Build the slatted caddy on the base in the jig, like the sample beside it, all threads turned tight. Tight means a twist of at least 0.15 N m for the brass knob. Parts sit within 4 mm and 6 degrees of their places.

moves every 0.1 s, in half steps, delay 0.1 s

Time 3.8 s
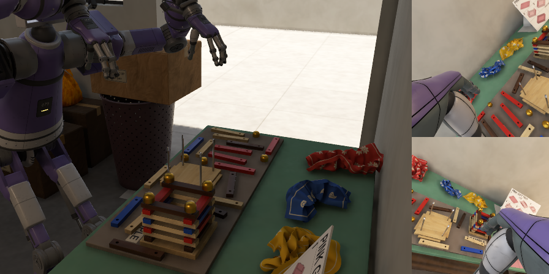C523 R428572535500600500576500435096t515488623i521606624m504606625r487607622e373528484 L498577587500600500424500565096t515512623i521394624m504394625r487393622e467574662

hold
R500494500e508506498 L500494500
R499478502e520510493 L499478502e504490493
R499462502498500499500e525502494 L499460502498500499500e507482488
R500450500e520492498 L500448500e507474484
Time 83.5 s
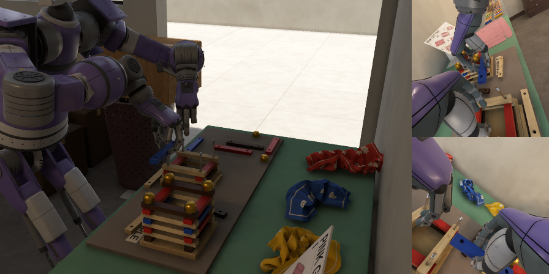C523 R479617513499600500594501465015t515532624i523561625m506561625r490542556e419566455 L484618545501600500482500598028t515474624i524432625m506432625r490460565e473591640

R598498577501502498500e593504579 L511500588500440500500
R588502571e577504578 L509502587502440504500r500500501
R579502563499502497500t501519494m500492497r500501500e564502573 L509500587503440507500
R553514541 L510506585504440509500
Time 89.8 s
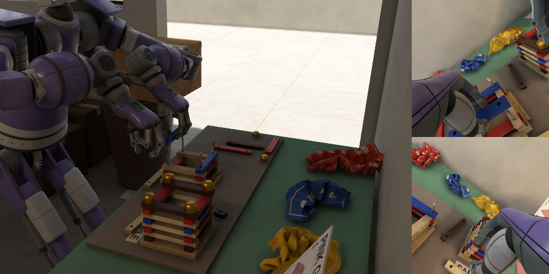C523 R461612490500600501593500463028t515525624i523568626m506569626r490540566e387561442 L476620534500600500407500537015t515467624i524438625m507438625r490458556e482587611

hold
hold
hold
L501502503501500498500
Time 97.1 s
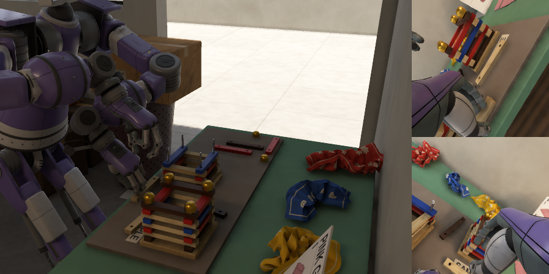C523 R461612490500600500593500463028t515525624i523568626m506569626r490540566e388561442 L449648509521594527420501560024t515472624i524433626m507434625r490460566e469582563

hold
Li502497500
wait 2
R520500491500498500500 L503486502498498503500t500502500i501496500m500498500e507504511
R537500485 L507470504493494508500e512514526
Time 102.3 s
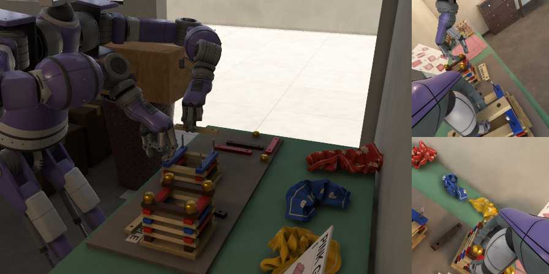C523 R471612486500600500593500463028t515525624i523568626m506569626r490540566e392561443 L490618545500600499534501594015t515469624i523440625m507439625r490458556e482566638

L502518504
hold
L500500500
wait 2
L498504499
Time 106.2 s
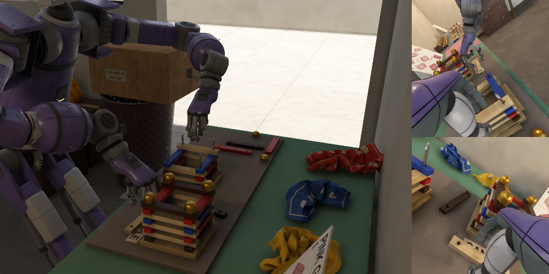C523 R460646483500600500589500455043t515518624i523576626m506576626r490540566e386574444 L494625551501600500536500593028t515475624i524432626m507433625r490459560e481569640

L571502591r500501505e481492540
L570506593e483494532
L570522590r500500502e488504521
L565546586502502501500e493514508
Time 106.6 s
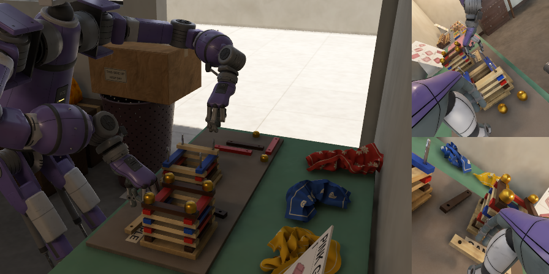C523 R460647483500600500589500455043t515518624i523576626m506576626r490540566e386575444 L509626570501600500536500593028t515475624i524431626m507432625r490460565e477568648

L552572566e499526495
L534586544500500500500e501534487
L517576522e503530483
L505552508
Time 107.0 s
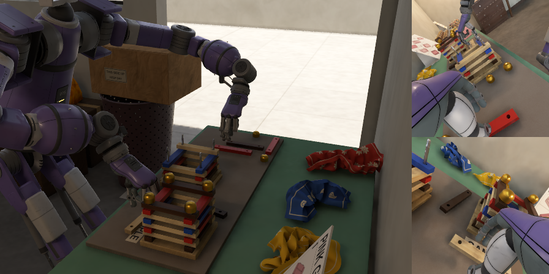C523 R460647483500600500589500455043t515518624i523576626m506576626r490540566e386575444 L519642583499600500536501593028t515475624i524432626m507432625r490460566e476573648

L502528501
hold
Rm500500499 L501500498
hold
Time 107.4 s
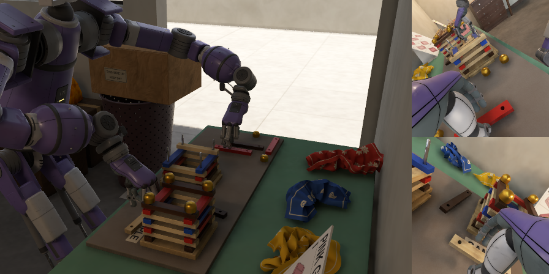C523 R460647483500600500589500455043t515517624i523576626m506576625r490540566e386575444 L519647583500600500537500593028t515475624i524431626m507432625r490460566e476576646

R500502500
R500512500
R500522500
R502522501m501501501
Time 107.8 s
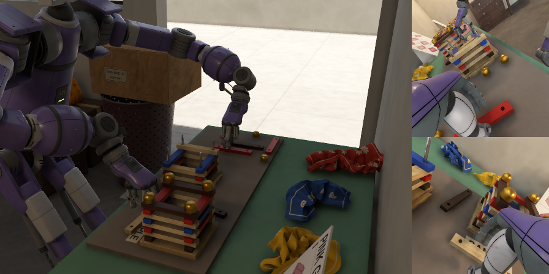C523 R460648483500600500589500455043t515517624i523576626m506576625r490540566e386575444 L519647583500600500537500593028t515475624i524431626m507432625r490460566e476576646

R500516500m500501501
R500510500
hold
hold
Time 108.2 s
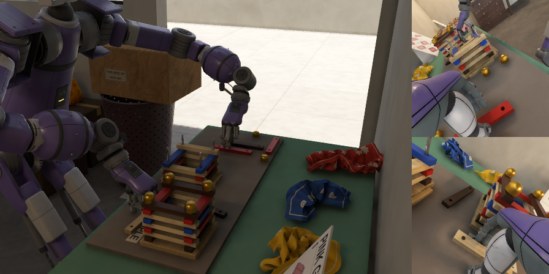C523 R460651483500600500589500455044t515517624i523576626m506576626r490540566e387577444 L519647583500600500537500593028t515475624i524431626m507432625r490460566e476576646

hold
Rt500506500i500493500m500494500
Rt500511500i500488500m500488500
R500502500t500512500i500487500m500487500
Rt500511500i500491500m500488500
Rt500506500i500493499m500494499
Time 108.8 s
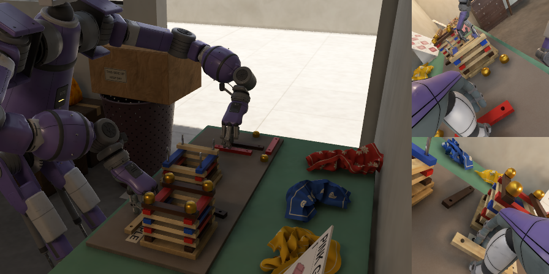C523 R460651483500600500589500455024t515526624i524566626m506566626r490540566e387577444 L519647583500600500537500593028t515475624i524431626m507432625r490460566e476576646

Rt500499500i500498499m500499499
R500500500t501506498i500496499m500496498r500500499
Rt501514495i499493498m500493497r500500497
Rt502520493i499491497m500491496
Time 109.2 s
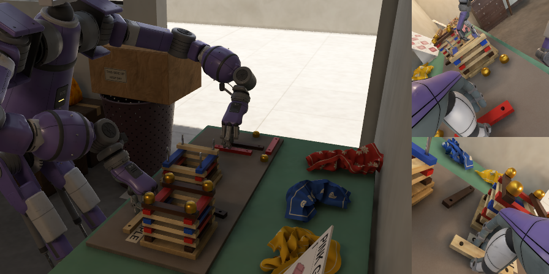C523 R460652483500600500589500455017t515530624i524561625m506562625r490540566e387577444 L519647583500600500537500593028t515475624i524431626m507432625r490460566e476576646

R500496500i498491497r500500497
R500480500i498489496m499490496r500500497
R500458500
R500424500r500500497
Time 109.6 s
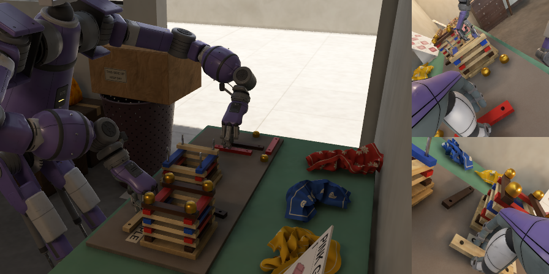C523 R460650483500600500589500455015t515531624i524561625m507562625r490540562e386577444 L519647583500600500537500593028t515475624i524431626m507432625r490460566e476576646

R502394501500498500500e490454489
R507384511499486502500t502519494r500501497e496444488
R512390523499472502500
R519416535500458500500
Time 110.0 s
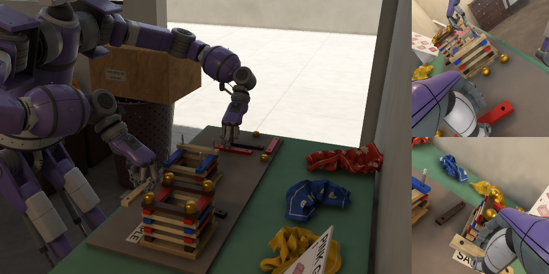C523 R461630484500600500591500459015t515531624i524560625m506561625r490541559e385568442 L519647583500600500537500593028t515475624i524431626m507432625r490460566e476576646

R524450542500448500500i498490497r500501498
R528474547500442500500
R527492549500440500500
R527500549502440501500
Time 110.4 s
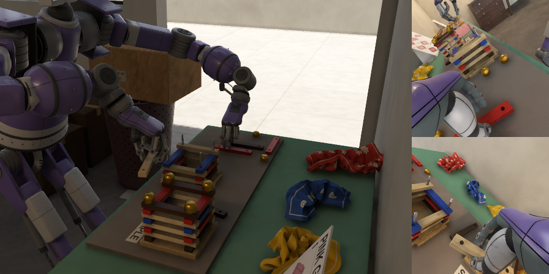C523 R465617493500600499600500493015t515531624i523560625m506561625r490542556e387563442 L519647583500600500537500593028t515475624i524431626m507432625r490460566e476576646

R526500546500442500500e532490505
R525500548500442500500
R525500548500440500500
R525502548500440500500
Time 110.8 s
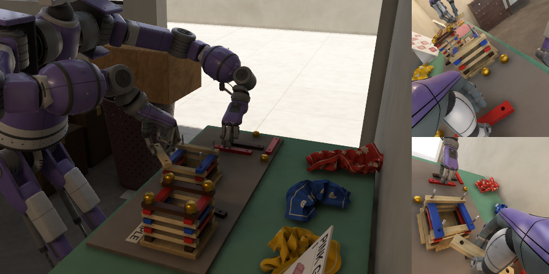C523 R471617503500600499593500536015t515531624i523560626m506561625r490542556e394561443 L519647583500600500537500593028t515475624i524431626m507432625r490460566e476576646

R526500546501442498500
R527500549501440498500
R525500548500440500500
R524500545500444500500
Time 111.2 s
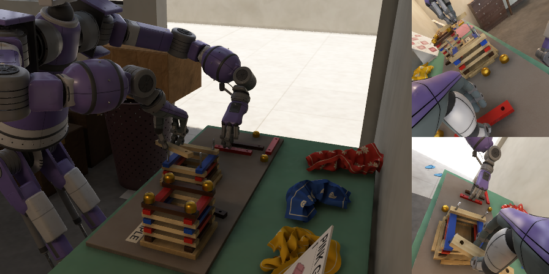C523 R477617513500600500569500573015t515531624i523560626m506561625r490542556e405562447 L519647583500600500537500593028t515475624i524431626m507432625r490460566e476576646

R521502538500452500500
R514512527500466500500t501519494r500501500e538508523
R506520513500482500500
R502516504
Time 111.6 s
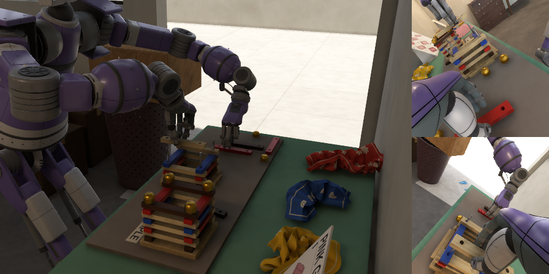C523 R481618522500600500540500592015t515531624i523560626m506561625r490542556e416564453 L519647583500600500537500593028t515475624i524431626m507432625r490460566e476576646

hold
hold
hold
R500500500502502501500 L500502500
R499502502502504504500 L500506500
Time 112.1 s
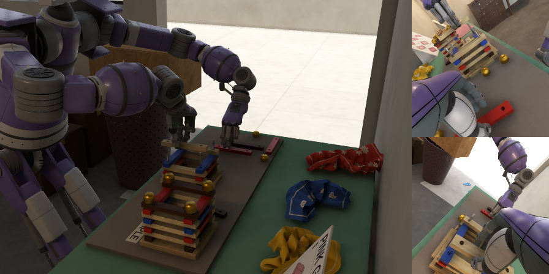C523 R481620522500600500537500593015t515531624i523560626m506561625r490543556e417565454 L519647583500600500537500593028t515475624i524431626m507432625r490460566e476576646

R499506502501504505500 L500510500
R499510502 L500512500
R499512502 L500512500
R500512500 L500510500
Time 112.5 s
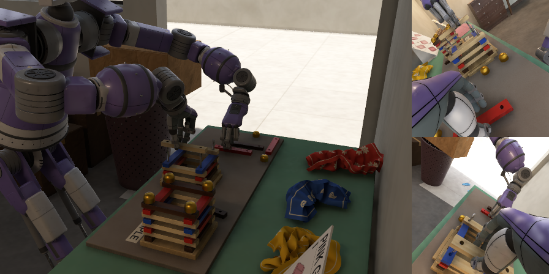C523 R481621523497600501539500592015t515531624i523560626m506561625r490543556e418566454 L519649583500600500536500593028t515475624i524431626m507432625r490460566e476577645

R500510500 L500510500
R500510500 L500510500
R500512500 L500508500
R500512500
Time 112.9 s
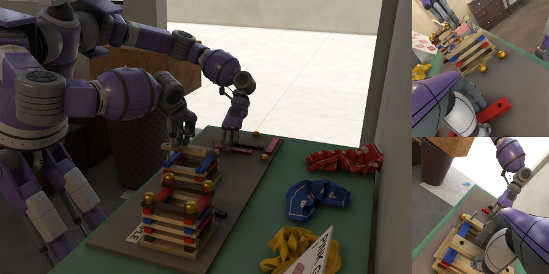C523 R481623523497600501539500592015t515531624i523560626m506561625r490543556e417567454 L519651583500600500537500593028t515475624i524431626m507432625r490460566e476578645

R500512500
R500512500
R500508500
R500504500
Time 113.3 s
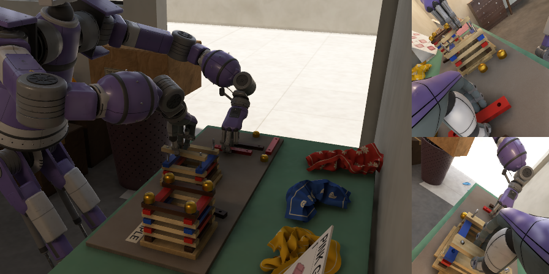C523 R481626523497600501539500592015t515531624i523560626m506561625r490543556e417568454 L519651583500600500537500593028t515475624i524431626m507432625r490460566e476578645

hold
hold
R500518500 Lt500497500i500504500m499503500
R500534500 L500502500t500495500i500506500m499505500
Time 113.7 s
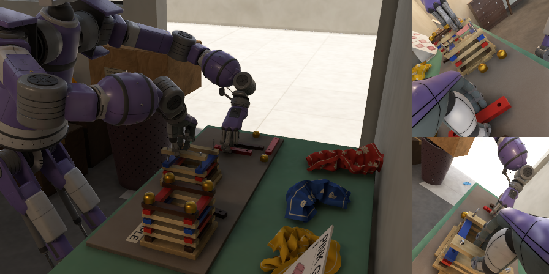C523 R481628523497600501539500592015t515531624i523560626m506561625r490543556e418569455 L519651583500600500537500593027t515474624i524432626m507433625r490460566e476578645

R500534500 Li500506500m500505500
R500522500 Lt500496500i500506500m500505500
Lt500496500i500505500m500505500
Lt501496499i500503499m500502499
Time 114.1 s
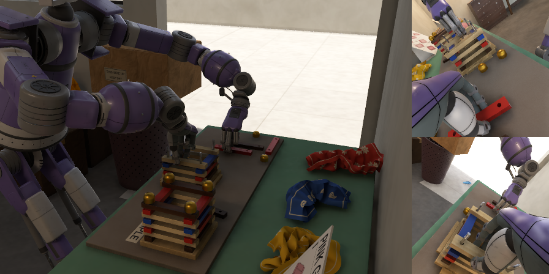C523 R481633523497600501539500592015t515531624i523560626m506561625r490543556e418572455 L519651583500600500536500593018t515471625i524438626m506438626r490460566e476578644

Lt502488497i499505498m500504498r500500498
R500500500 Lt502480493i498508496m500507496r500500497
Rt501514496i499492498m500493498 L500498500
Rt500505499i500497499m500498499 L500482500t502480493i499511496m499510496r500500497
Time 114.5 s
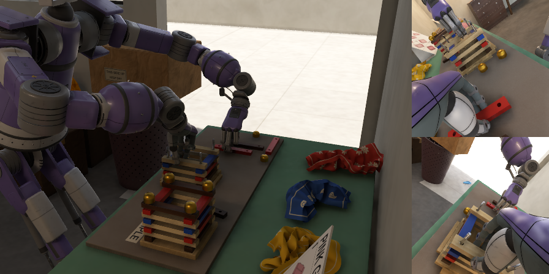C523 R481633523497600501539500592015t515531624i523560626m506561625r490543556e418572455 L519652583500600500537500593015t515469624i523439625m507438625r490460564e476578644

R500498500t500499500i500501500m500501500 L499458497500498500500r500500497
Rt500499500m500501500 L496426488500490500500
R500496500t500499500i500502500m500502500 L490398473500480500500i498511497r500500497
R499480497t500498500i500502500m500502500e500484496 L484390456500466500500e494448529
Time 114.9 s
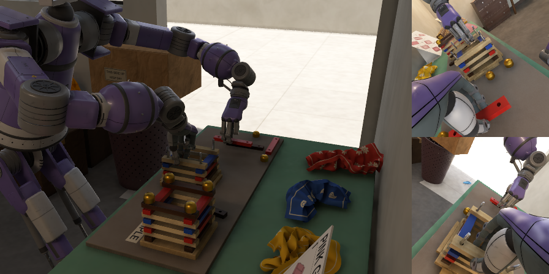C523 R481633523497600501539500592018t515529624i523562626m506563626r490543556e418572455 L519640581500600500532500595015t515468624i525439625m506438625r490460561e476575647

R503462490500502500500t500496500i500506500m500505500r500499501e498474492 L479394441500456500500r500499497e496448523
R516444470499506497500r500499505 L477416433499448502500e496460514
R529440447499510497500t500498500r500497506 L474436426499442502500e503466502
R539468423498514499500r500498507 L475466425499440502500r500499499e510480487
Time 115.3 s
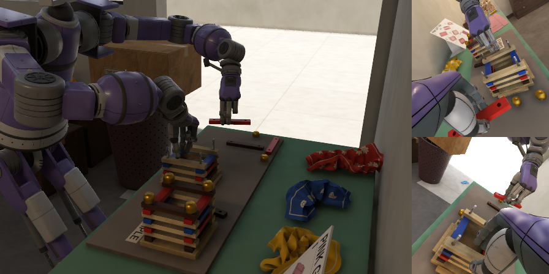C523 R484623518499600501542500591027t514525624i523567626m506567626r490542559e417567454 L515620568501600500498500600015t515468624i524439626m506439625r490459557e475565652

R543510412498516499500r500499505 L474490426499442502500e516488477
R545544413499516497500 L473498424499442502500e524492460
R539574423499516497500r500500502 L473502424500440500500r499499499
R529590443498512499500 L476498423500440500500
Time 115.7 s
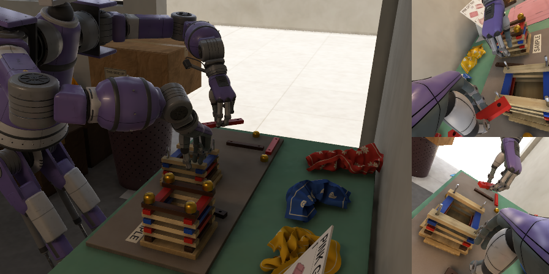C523 R492627501499600501552500585028t514525624i523568626m506568626r490540565e415567452 L509617552500600501457499590015t515468624i524439626m506439625r490458557e478561647

R517596464498506499500 L477498426498440499500
R509576485 L475498425498440499500
R503552495 L475500425498440499500
R500524500 L476500430498446499500
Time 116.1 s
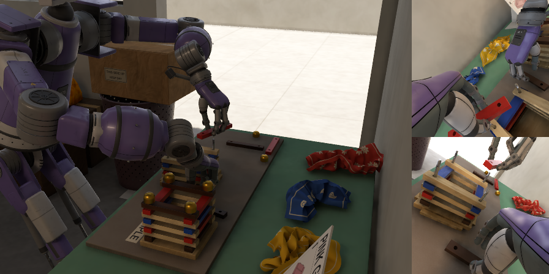C523 R496645494500600500555500583028t514525624i523568626m506568626r490540566e416577456 L503617536500600500423499564015t515468624i524439626m506439625r489457556e485563631

L479502438500452500500e513506400
L487512460500468500500e505504429
L493520480500482500500
L497516493
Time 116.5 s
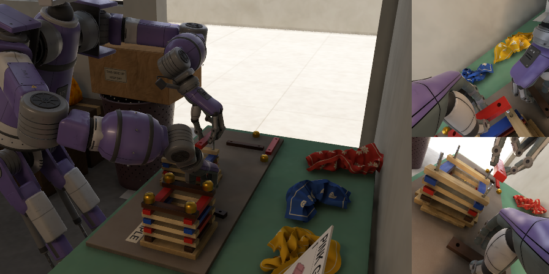C523 R496647494500600500555500583028t514525624i523568626m506568626r490540566e416579456 L500618525500600500408500538015t515468624i524439626m506439625r489457556e488565611

hold
R500500500
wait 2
L500502500500498500500
L500506500
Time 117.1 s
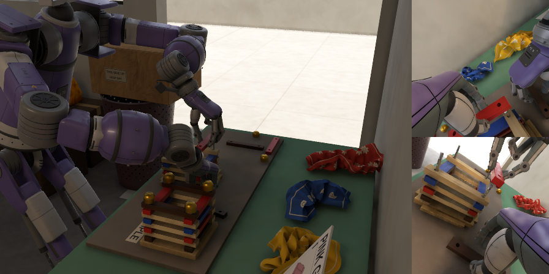C523 R496647494500600500555500583028t514525624i523568626m506568626r490540566e416579456 L499620525500600500407500537015t515468624i524439626m506439625r489457556e488567609

L500510500501498498500
L502510501
L500510500
L500510500
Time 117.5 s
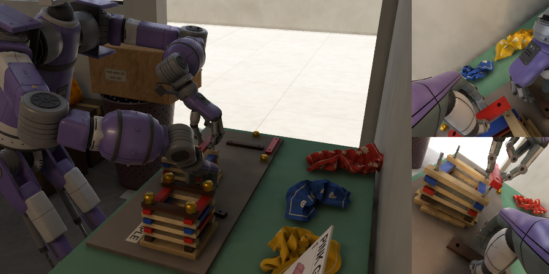C523 R496647494500600500555500583028t514525624i523568626m506568626r490540566e416579456 L500622525500600500407500536015t515468624i524439626m506439625r489457556e488568609

L500512500
L500512500
L500512500
L500510500
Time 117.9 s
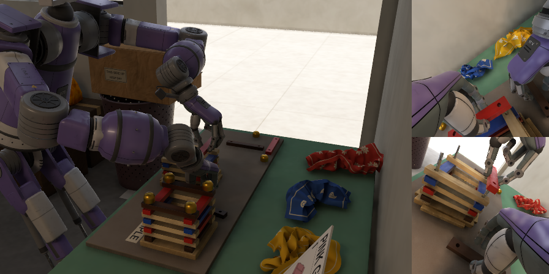C523 R496647494500600500555500583028t514525624i523568626m506568626r490540566e416579456 L500624525500600500407500536015t515468624i524439626m506439625r489457556e487569608

L500510500
L500510500
hold
L500502500
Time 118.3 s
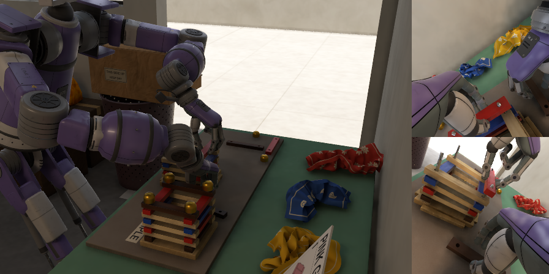C523 R496647494500600500555500583028t514525624i523568626m506568626r490540566e416579456 L500626525500600500407500536015t515468624i524439626m506439625r489457556e487571608

hold
hold
L500510500
L500518500
L500518500
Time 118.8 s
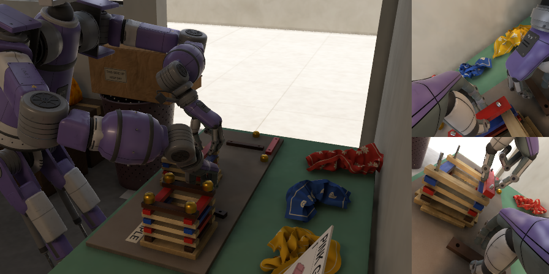C523 R496647494500600500555500583028t514525624i523568626m506568626r490540566e416579456 L500627525500600500407500536015t515468624i524439626m506439625r489457556e487571608

L500512500
L500506500
hold
hold
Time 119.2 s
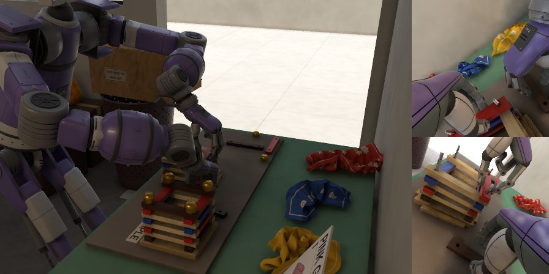C523 R496647494500600500555500583028t514525624i523568626m506568626r490540566e416579456 L500630525500600500407500536015t515468624i524439626m506439625r489457556e487573608

Lt501485495i498509497m500507497
L500498500t500495499i499503499m500502499
Lt500501500i500499500m500499500
L502494501t500501500m500499500
L502480504t500501500i500498500m500498500
L507460509t500502500i500497500m500498500e506472510
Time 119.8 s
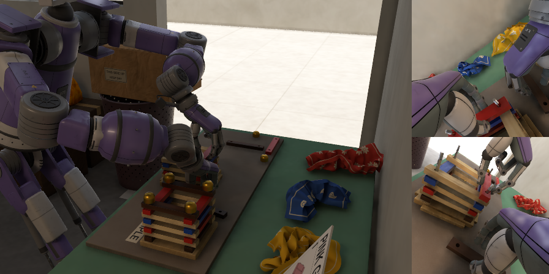C523 R496647494500600500555500583028t514525624i523568626m506568626r490540566e416579456 L500630525500600500407500536019t515471624i524438626m506437625r489457556e487573608

L524442526t500505500i500494500m500495500r500501502e507460532
L546436548t500504500r500501505e502460555
L565454571e496470577
L572482582r501501506e489482584
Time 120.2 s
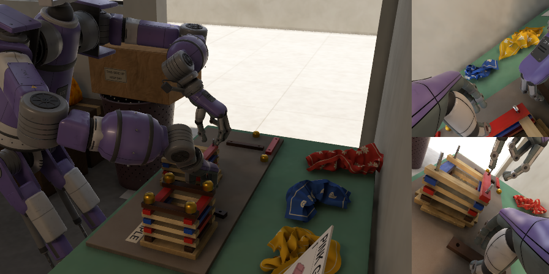C523 R496647494500600500555500583028t514525624i523568626m506568626r490540566e416579456 L505619530501600500406501535027t514474624i524432626m506433625r489458558e488566615

L579496589r501501505e484488586
L582498589r501501504
L582500589r500501503
L583500591500502500500
